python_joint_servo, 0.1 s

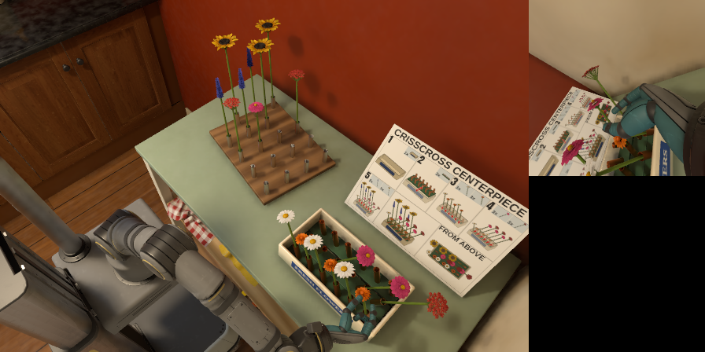R joints 76 45 -1 82 104 59 -23, 374 -518 188, 96 26 2, 26 -92 -29, 11, tips 13 22 105, 13 56 106, 6 36 62. Torso joints 540. Base. Camera 51 -544 1017, 39 43 -81, 74 -68 -1
arm.servo_j([1.335, 0.785, -0.017, 1.429, 1.813, 1.023, -0.406])
arm.gripper.move(0.011)
arm.move_thumb(0.013, 0.022, 0.105)
arm.move_index(0.013, 0.056, 0.106)
arm.move_middle(0.006, 0.036, 0.062)
torso.move(0.540)
base.move(0.000, 0.000, 0.000)

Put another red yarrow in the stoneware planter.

arm.servo_j([1.338, 0.673, 0.002, 1.559, 1.757, 1.157, -0.474])
